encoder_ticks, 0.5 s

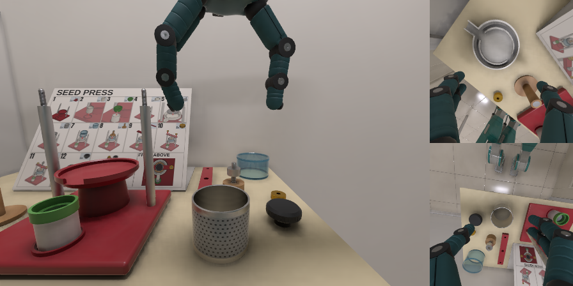R joints 137 45 -77 113 114 -88 -7, 369 8 203, 0 -1 -100, -26 97 -1, 92, tips 0 -55 145, 12 54 147, -12 54 146. L joints 107 118 -89 108 -76 78 -30, 398 508 101, -1 0 -100, 74 -68 -1, 124, tips 0 71 146, 12 -71 147, -12 -70 147. Torso joints 363. Base. Head 4 9. Camera 185 7 182, 98 8 -16, 8 -100 0
3611,2565,1172,3336,3343,1043,1967,92,0,-55,145,12,54,147,-12,54,146,3270,3386,1040,3273,1189,2940,1709,124,0,71,146,12,-71,147,-12,-70,147,363,0,0,2048,2098,2155

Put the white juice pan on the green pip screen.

3611,2565,1172,3336,3344,1043,1967,93,0,-56,145,12,54,147,-12,55,146,3227,3331,1017,3128,1200,2900,1672,124,0,71,146,12,-70,147,-12,-70,147,363,0,0,2048,2098,2155
